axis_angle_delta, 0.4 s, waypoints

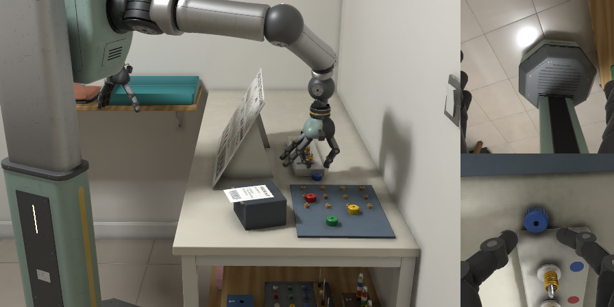R 368 -609 55, 0 0 -100, -45 90 0, 36, tips 0 -28 145, 23 98 133, 0 26 146, -23 102 129. L 454 170 112, 0 0 -100, 0 -100 0, 126, tips 0 76 145, 23 -74 147, 0 -74 147, -23 -74 147. Base. Camera -1171 -1075 721, 83 41 -37, 44 -90 -1

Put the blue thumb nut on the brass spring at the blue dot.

right position: 0.0 0.0 -0.5; rotation: 0.30 -0.59 0.75 0.1; gripper: 3.6; thumb: 0.0 -0.1 0.0; index: 0.0 0.4 -0.4; middle: 0.0 0.0 0.0; ring: 0.0 0.0 0.0
left position: 0.0 0.0 0.0
base: 0.0 0.0 0.0
